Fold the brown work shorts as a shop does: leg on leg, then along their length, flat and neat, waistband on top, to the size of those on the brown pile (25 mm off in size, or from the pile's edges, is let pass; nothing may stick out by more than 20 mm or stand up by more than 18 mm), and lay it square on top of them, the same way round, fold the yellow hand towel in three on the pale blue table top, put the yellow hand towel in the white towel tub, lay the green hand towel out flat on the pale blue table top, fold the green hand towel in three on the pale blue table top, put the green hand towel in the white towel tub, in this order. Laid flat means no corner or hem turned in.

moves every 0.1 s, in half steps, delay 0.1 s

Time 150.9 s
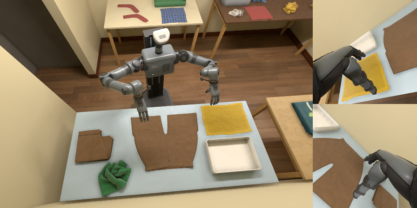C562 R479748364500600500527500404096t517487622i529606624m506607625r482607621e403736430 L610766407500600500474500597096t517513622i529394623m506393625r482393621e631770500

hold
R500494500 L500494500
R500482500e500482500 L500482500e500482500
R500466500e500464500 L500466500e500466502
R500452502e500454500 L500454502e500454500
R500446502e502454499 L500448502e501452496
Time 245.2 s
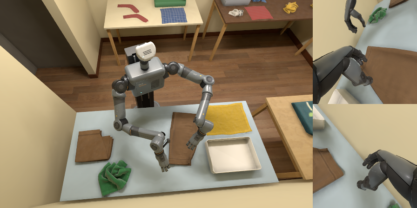C562 R511791283500600500537500407053t517512623i527582624m506582625r484582621e429772353 L565794319501600500568499573052t517488624i527419624m506419625r484419621e600739422

R506500501 L505500503
hold
hold
hold
hold
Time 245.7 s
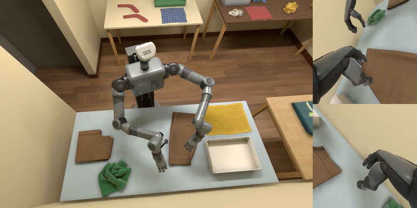C562 R510791283500600500536500407053t517512623i527582624m506582625r484582621e430772353 L565794319501600500569499573052t517488624i527419624m506419625r484419621e600739422

R508502502i500499500m500499500r500499500 L499500487500498500500
R520508503500502500500m500499500r500498500 L499502471500494500500r500502500
R538516505502504500500t500505500i500497500m500499500 L498508448502488500500t500495500i500503500m500501500
R552524508502506500500t500502500m500498500r500498500 L496512427502484500500t500498500m500502500r500502500
R560532508502506499500t500505500i500497500r500498500 L495522415502480499500t500495499i500503500
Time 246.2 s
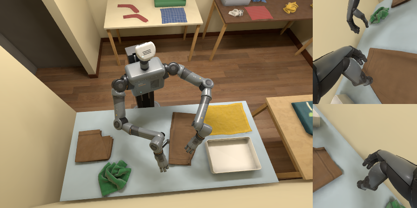C562 R516793283500600501534501406049t517515623i527580624m506581625r484580621e436771353 L564795311501600501564499577049t517486624i527420624m506419625r484420621e595741413

R562540508504506499500t501512499i499493500m500495499r500497500 L496528413502478499500t501488498i499507499m500505499r500502500
R556542507502508500500t500501500i500499500m500499500 L496534421502476499500t500499500i500501500m500501500r500502500
R548546507502508500500t500506500i500496500m500497500r500497500 L495540431500476498500t500493500i500504500m500503500r500503500
R536548506502508499500t499496500i500501500 L497544444500476500500t500504501i500499501
R526552504502508499500t500498500i500499500r500498500 L499548459500476498500t500502500i500501500r500502500
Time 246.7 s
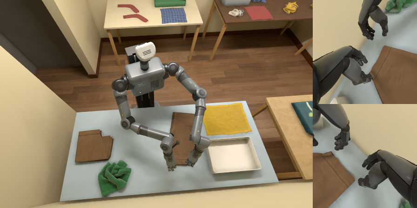C562 R531805285500600504527504404038t517522623i526575624m506577624r485576621e449771355 L563804290501600504547496588037t517478623i526425624m506423624r485423621e579745395

R516554502502506499500m500499500 L500552475500480498500m500502500r500502500
R506554501m500499500 L499556487500484500500t500501500m500499500
R501554502500502500500 L501560496500490500500m500501500e476518490
R500550500m500501500 L500558498
R500538500t500504500i500498500m500499500 L500542500
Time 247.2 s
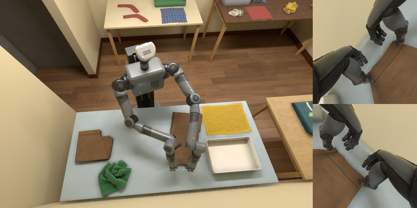C562 R534820286500600505524505403039t517519623i526574624m506575624r485575621e453773358 L563819285500600505533495594039t517481623i526426624m506425624r485425621e570750391

R498524500t500501500i500499500 L500528502
Rt500503500i500498500r501494500 L500512500
Rt500499500i500501500r500499500
Rr500501500
R500500500
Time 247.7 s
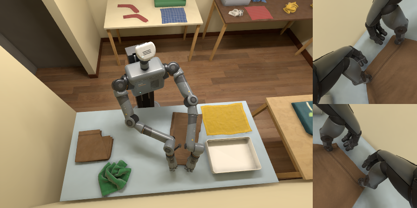C562 R534824286500600505524505403037t517521623i526573624m506574624r485572621e453774359 L562824284500600505533495594039t517481623i526426624m506426624r485425621e568752390

hold
hold
R500500500
R500504500 L500504502t500499500
R500506500 L500506502
R500506502 L500508500
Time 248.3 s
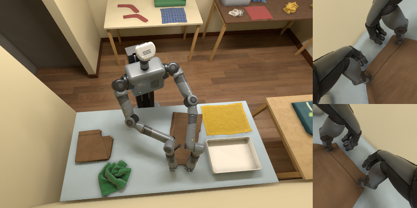C562 R534825286500600505524505403038t517520623i526574624m506574624r485575621e453774359 L563825285500600505533495594039t517481623i526426624m506426624r485425621e568752390

R500506502 L500506500
R500508500 L500506500
R500508500 L500508500
R500506500 Lt499499500
R500506500 L500504500
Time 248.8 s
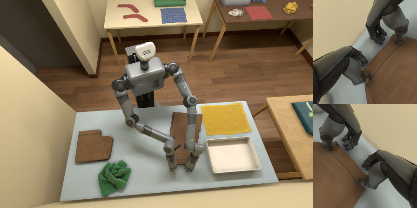C562 R534827286500600505524505403038t517520623i526574624m506574624r485575621e453774359 L563826285500600505533495594039t517481623i526426624m506426624r485425621e566753390

R500508500 L500506502
R500508500
R500508500t500499501 L502506500
R500508500 L500508500
R500508500
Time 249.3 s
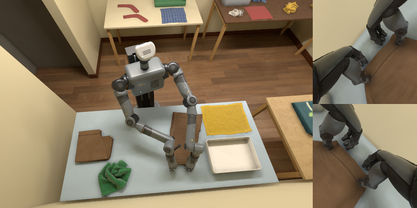C562 R534827286500600505524505403037t517520624i526574624m506574624r485575621e453775359 L562826285500600505533495594038t516480623i526426624m506426624r485425621e566753390

Lt501500500
Rt499498500 Lt501501500
L502508499t501501501
Rt500497500
L500508500
hold
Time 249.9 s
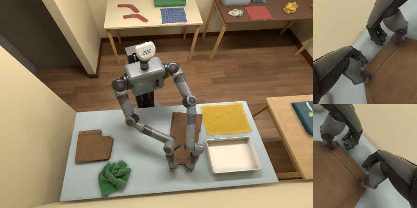C562 R534827286500600505524505403038t517520623i526574624m506574624r485575621e454774359 L562826285500600505533495594039t516481624i526426624m506426624r485425621e566753390

Rt500497501 Lt501500500
hold
R500508500502500500500 L502510500502500500500
R500510500504500501500 L502510500504500499500t501501500
R500510500506500501500t500497500 L500510500505500497500
R500510498506500501500 L500510500507500497500
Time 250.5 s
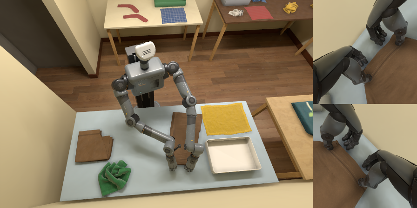C562 R534828286500600507524507403038t517520624i526574624m506574624r485575621e455774359 L563826285501600507533493594038t517480624i526426624m506426624r485425621e564752388

R500510498506500501500t500497500 L500510498506500499500
R500510500508500502500m500501500 L500510498507500497500
L500510502507500497500i500500501
R498510500504500501500
Li500499501
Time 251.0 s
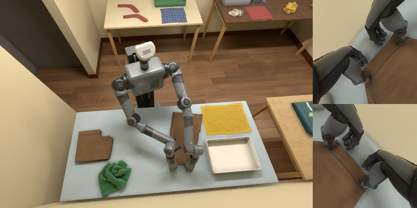C562 R534828286499599512524512404040t517518624i526574624m506574624r485575621e456772359 L562826284503599512533488594038t517481624i526426624m506426624r485425621e554750384

Rt500499500m500501501 L501510502t500501500
hold
Rt500500501i500499501
Rt500501500 L501508502
hold
hold
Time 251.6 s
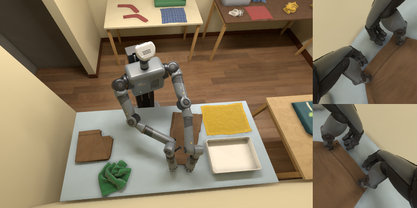C562 R534827286499599512524512404039t517518624i526574625m506574625r485575621e456772359 L563826285503599512533488594039t517482624i526426625m506426624r485425621e553750383

Lt499500500i500499500
R500512502
R499510504t500503500i500498500m500499500r500498500 L501508504t499498500i500501500m500502500r500502500
R499508506t500504499i500496499r501493500 L503508507t500495499i500503500m500501500r501506500
R497508505t501509498i499493498m500497499 L502508509t501489498i499507499m500503499
R497508505t501516497i499490498m500495499r500495500 L504506509t502480496i499512498m500505499r500505500
R497506505t501517496i499491498m500495499 L503506507t503472491i499516496m500508498
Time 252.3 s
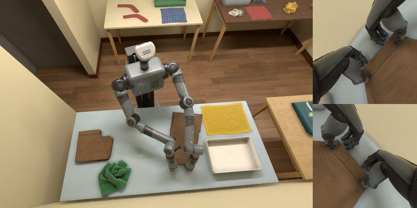C562 R534828287499599512524512404030t517524623i526569624m506572624r486568621e455773359 L563826286503599512533488594029t517475623i526430624m506428624r485431621e561751387

R497504503t502523493i499487497m500492498r500498500 L501504504t503474491i499515496m500509498r500503500
R498504501t503522492i499487496m500492498r500496500 L501504504t501484494r500504500
R497506503t502514495i499491498m500493499r500495500 L503504507t500495499i499507499m500505500r500505500
R499504506t501506499r500495500 Lt500500501i500505499r500505500
R499504506t500503500i500495499m500497500r500496500 L503504505t499502502i500504500m500502501r500505500
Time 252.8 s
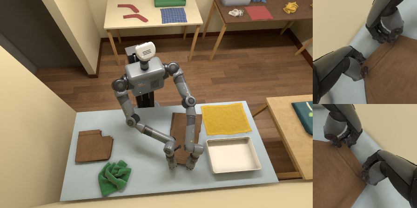C562 R533828288499599513524513404001t518544618i525558622m506563623r486563621e455774359 L563827287503599513533487593000t519455618i525440623m506437623r486437621e564752389

R497506503t500501500i500496499m500497500r500496500 Lt499504503r500504500
R497506503t500499501i500497500r500496500 L504504501t499505503i500502500r500503500
R497506505t499496502i500498500m500498500 L504504501t499506503r500503500
Rt499494503i500500501m500499501 Lt499507502i500501500
Rt499493503 Lt499507502
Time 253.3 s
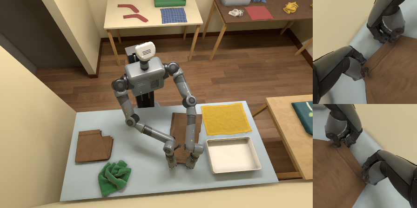C562 R533828290499599512524512404001t518542620i525558623m506562623r486558621e454775360 L563827287503599512533487593002t518458620i525441624m506438624r486442621e565752389

Rt499493503i500501501r500498500 Lt499507503i500500501m500500501r500501500
Lt499507503i500499501
Rt499494502
Rm500499500r500498499 Lt499505501m500501500r500502500
Rt498494502 Li500501500
Lm500501500
hold
Rt498494502
Rt498495501
Rt499503499i500496499m500497499 L503506503t499495499i500505498m500503499
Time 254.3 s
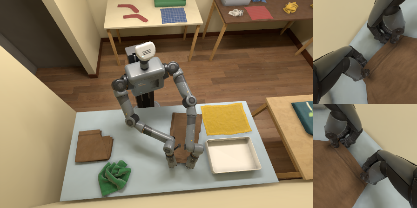C562 R533828289499599513524512404004t518539622i525558624m506561624r487555621e454775360 L563826287503599512533487593006t518462622i525441625m506439624r487445621e565752389

R500508502t501514494i499490496m500494497 Lt501484495i499511496m500506498
Rt502524488i499484493m500491496 Lt502475488i499516493m500509496
R498506500t503524489 Lt503475488i499516493m500508497
Li499517493r500501500
R498506500i499485493m500493497r500499500
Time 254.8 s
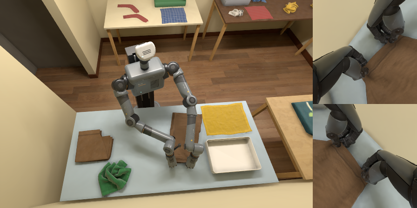C562 R533828290499599513524513404000t518543620i524556623m506558623r487555621e454775360 L563826288503599513533487593000t517457621i524442624m506444623r487446621e566752389

Rt502522489i499484493m500492497r500498500 Lt503476488i499518492m500506497r500502500
Lm500507497
Ri499483493 Li498519492
Rt503522489 Lr500501500
Rt503523489r500499500
Rm500491497 Lt504476488r500501500
Ri499483493
R498504500t503523488i499482492r500499500 L504502501m500507497
R498500501498502501500t503524488r500498500 L504498501498500501500
R498492501496502501500m500491496 L504492501495500503500t504475488
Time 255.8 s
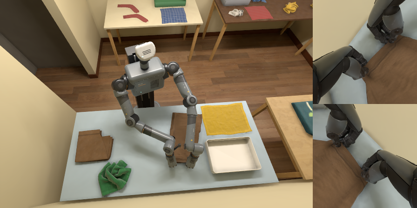C562 R533828290499599512523512403000t518543621i524556624m506557624r487552621e453775360 L563826288503599512533488593000t517457621i524442624m506445623r487448621e567752390

R499480506492500498500e481504495 L503482505493498503500r500501500
R498472508492500498500i498481492e479500493 L503472507491498502500t504475487i498520492m500507497
R498468508494500501500m500491496e485500494 L502466509491500502500m500508497r500501500
R500464510494500501500 L502464511i498521491
R499464512t503525487m500491496r500499500 L502466511496500501500t504475487i498521491r500501500
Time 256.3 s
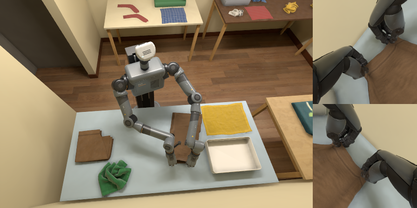C562 R533820292500600505523505403000t518543621i524555624m506556624r487551621e449776359 L563819290501600506533494594000t517456621i524442625m506446623r487449621e577751396

R499466512496500499500 L502466511496500501500t504474487
R501468515496500501500 L503466515496500501500
R500468518 L502466517496500501500i498522491r500501500
R502466519498500501500 L502466519496500499500t504474486m500508496
R500470518496500501500 L502470519496500499500
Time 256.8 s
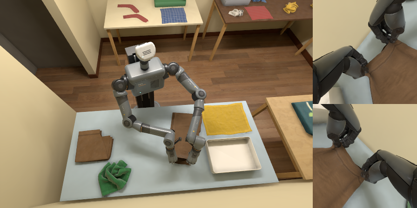C562 R533811296499600502523502403000t518543621i524555624m506556624r487550621e447776359 L564810294500600502533498594000t517456622i524442625m506446624r487450621e586748403

R500474516 L502474517
R501482515498500500500 L501482515498500501500r500501500
R500488508 L502488509
R499494504i498481491m500492496 L501494504t504473486
hold
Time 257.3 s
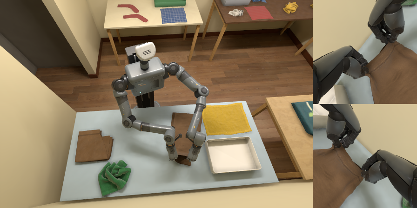C562 R533807299499600500523500403000t518544621i524555624m506554623r487550621e447777359 L564806297500600500533500594000t517456622i524442625m506447624r487451621e590747407

hold
Li498523490
hold
R500500502 Lm500508496
R505500503 L505500503 B500500498
R507500504500498500500 L509500504500498500500 B500500495
R507500504 L511500505 B500500490
R509500504500498500500 L511498507500498500500 B500500486
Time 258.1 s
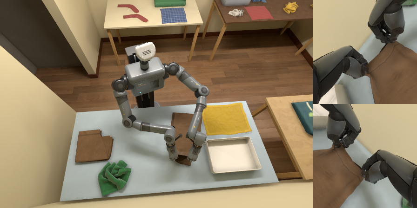C562 R534806299499600500523500403000t518544621i524555624m506554623r487550621e447776359 L564806297500600500533500594000t517456622i524442626m506447624r487451621e590747406

R513500505500496500500 L514498509e510492511 B500500483
R521500509500496500500 L522500513500496500500e513490513 B500500481
R528500513500494500500 L531500517500494500500 B500500480
R534498514500494500500 L536500521500492500500 B500500479
R540498515500492500500 L540500524500492500500 B500500479
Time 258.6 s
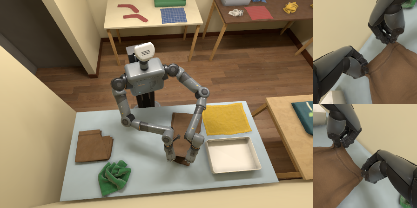C562 R529807297499600501520501402000t518544621i524555624m506554623r487550621e444775362 L559806294500600500536500593000t517456622i524442626m506447624r487451621e590745403

R540500515498492500500 L542498524500492500500 B500500479
R540500515498492500500 L542500524500492500500 B500500480
R540498515500492500500 L542500522500494500500 B500500481
R538500513500492500500 L540500522500494500500 B500500484
R536500512500494500500 L538500521500494500500 B500500488
